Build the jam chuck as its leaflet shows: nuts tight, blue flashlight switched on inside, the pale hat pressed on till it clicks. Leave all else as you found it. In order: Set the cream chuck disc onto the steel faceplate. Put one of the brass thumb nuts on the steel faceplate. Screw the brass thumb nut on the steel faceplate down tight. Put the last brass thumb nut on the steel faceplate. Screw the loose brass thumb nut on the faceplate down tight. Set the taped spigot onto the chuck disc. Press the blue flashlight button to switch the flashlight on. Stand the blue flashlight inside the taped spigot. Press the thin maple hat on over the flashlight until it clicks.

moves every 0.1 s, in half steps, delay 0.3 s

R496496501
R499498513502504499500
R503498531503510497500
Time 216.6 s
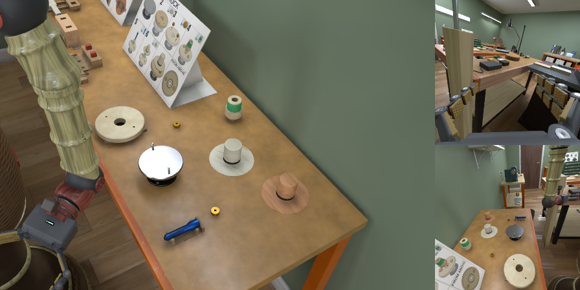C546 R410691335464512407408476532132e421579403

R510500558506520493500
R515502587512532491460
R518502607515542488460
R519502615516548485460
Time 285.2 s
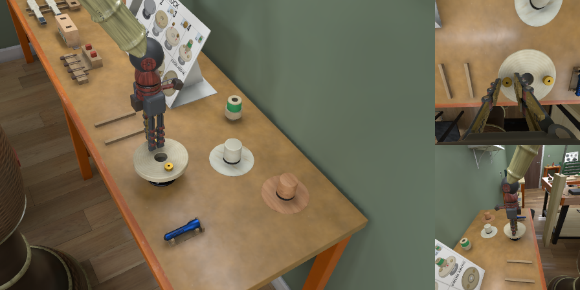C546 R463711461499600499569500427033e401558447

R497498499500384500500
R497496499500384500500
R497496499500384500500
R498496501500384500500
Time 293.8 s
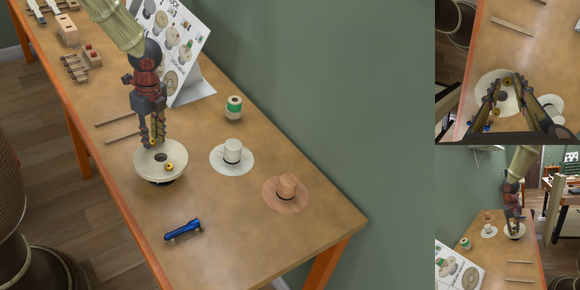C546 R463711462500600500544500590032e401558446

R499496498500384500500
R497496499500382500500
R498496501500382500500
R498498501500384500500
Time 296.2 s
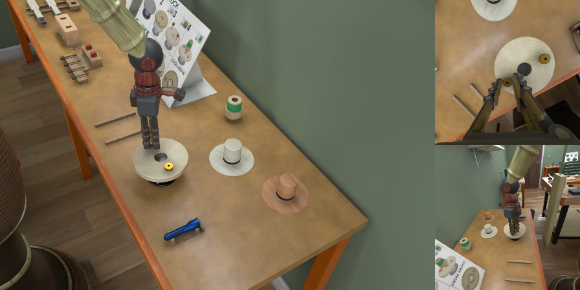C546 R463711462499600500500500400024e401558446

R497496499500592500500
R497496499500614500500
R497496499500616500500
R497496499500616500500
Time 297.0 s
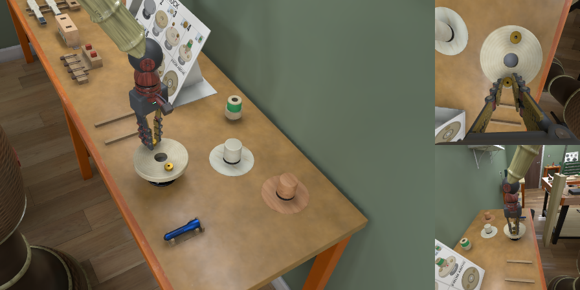C546 R463711461500600500410500457022e401558446

R498496501502618499500
R498496501501618497500
R498496501501616497500
R498496501500616500500
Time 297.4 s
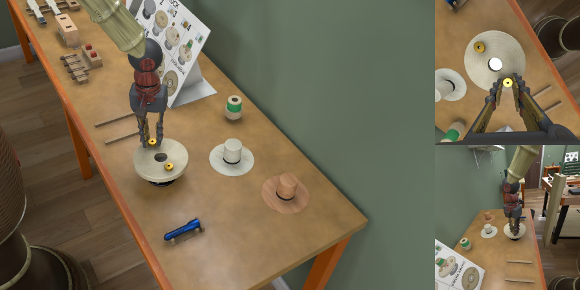C546 R463711461500600500404500527022e401558446

R500496500500616500500
R500496500502616499500
R500496500501612497500
R500496500501586497500
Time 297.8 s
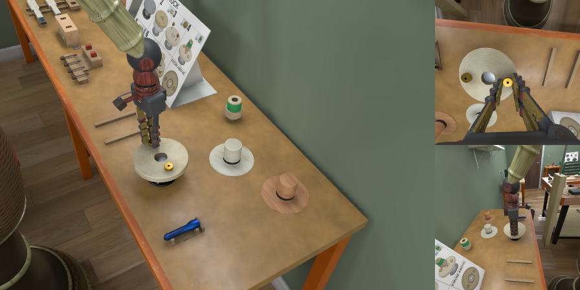C546 R462711461500600499454501589022e401558447

R500496500502558499500
R500494500502542499500
R500494500501540497500
R500494500499538498500
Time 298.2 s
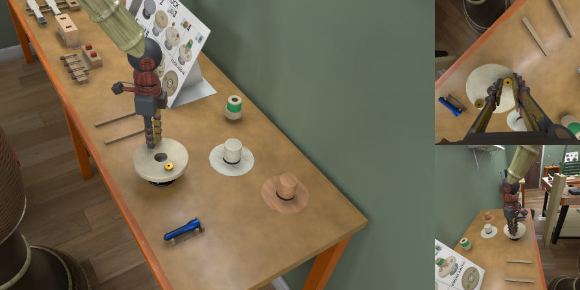C546 R462711461500600499521501598022e401558447

R500494500499542498500
R500494500502568499500
R500494500502598499500
R500494500499614498500
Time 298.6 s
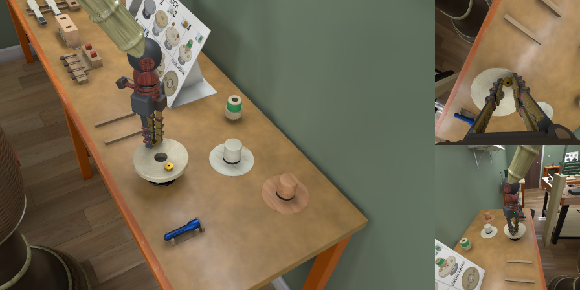C546 R462711461500600499547501588022e401558447

R500494500499610498500
R500494500499586498500
R500494500502558499500
R500494500501542497500
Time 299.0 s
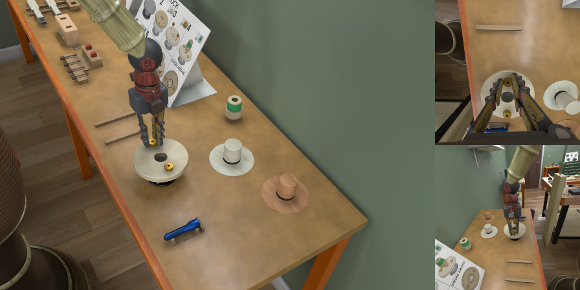C546 R462711462499600499595501531022e401558447

R500494500501538497500
R502494499499538498500
R502494499500544500500
R502494499499568498500
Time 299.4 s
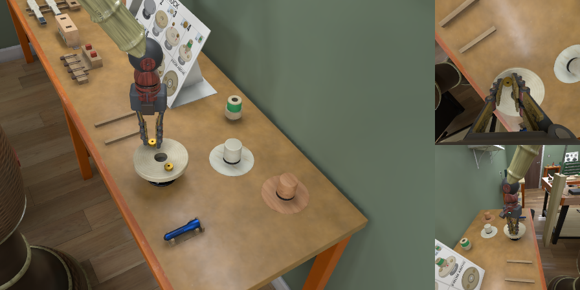C546 R462711462499600499600501498022e401558447

R500494500501596497500
R500494500501612497500
R499494498501610497510
R499494498500574500500
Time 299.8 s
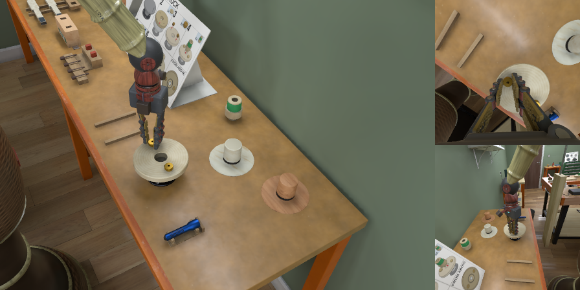C546 R462711462499600499591501459022e401558447

R499494498500536500500
R499494498500514500500
R499494498499508498500
R497496499500506500500
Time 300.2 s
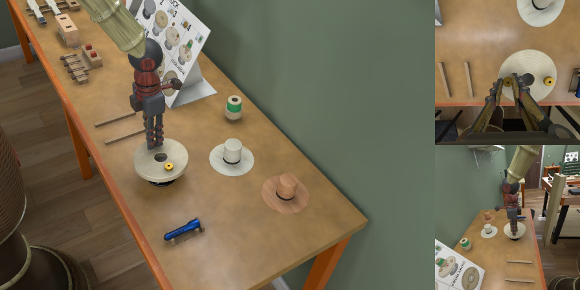C546 R462711462499600500550500413022e401558446

R496498500500506500500
hold
R497498499500502500500
hold
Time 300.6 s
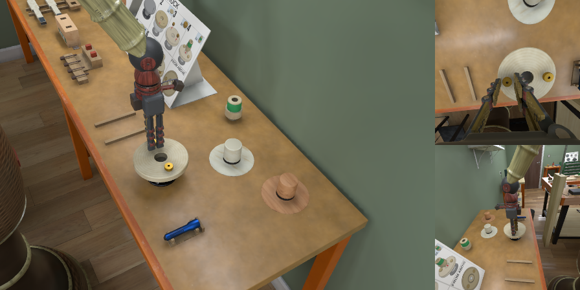C546 R463711462499600500544500410032e401558446

hold
R498496501500454500500
R498496501500408500500
R498496501500386500500
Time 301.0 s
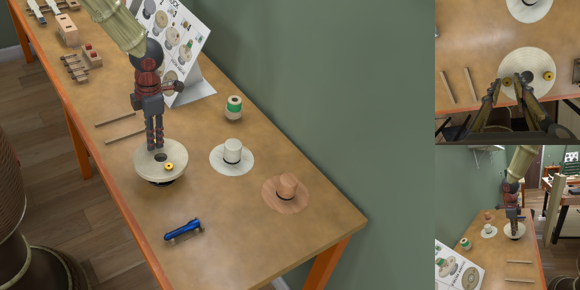C546 R463711461499600500543500409032e401558446

R496498500500384500500
R496498500500384500500
R497496499500384500500
R497496499499384498500
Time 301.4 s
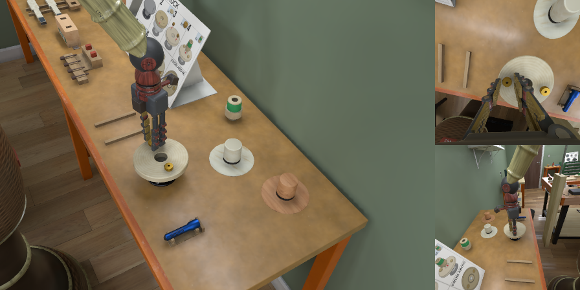C546 R463711462499600499587501450032e401558447

R497496499500384500500
R497498499500384500500
R500496500500384500500
R498498501500384500500
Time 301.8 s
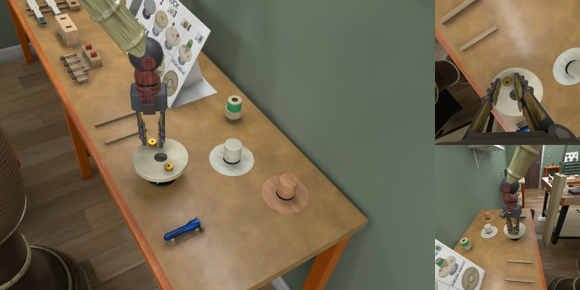C546 R463711461500600499596500529032e400558447

R498496501500384500500
R497496499500384500500
R497496499499382498500
R497498499499382498500
